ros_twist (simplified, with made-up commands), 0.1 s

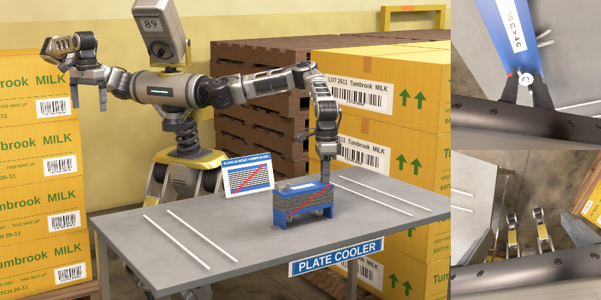R 397 -69 328, 0 0 -100, 0 -100 0, 110. L 164 657 124, 0 0 -100, -86 -52 0, 22. Base. Camera 1770 1291 658, -82 -51 -25, -52 85 -2

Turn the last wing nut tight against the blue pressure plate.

right_twist: {linear: {x: 0.000, y: 0.000, z: 0.000}, angular: {x: 0.00, y: 0.00, z: 0.00}}
right_gripper: {position: 0.110}
left_twist: {linear: {x: 0.001, y: -0.005, z: 0.015}, angular: {x: 0.00, y: 0.00, z: 0.00}}
left_gripper: {position: 0.055}
cmd_vel: {linear: {x: 0.000, y: 0.000}, angular: {z: 0.00}}
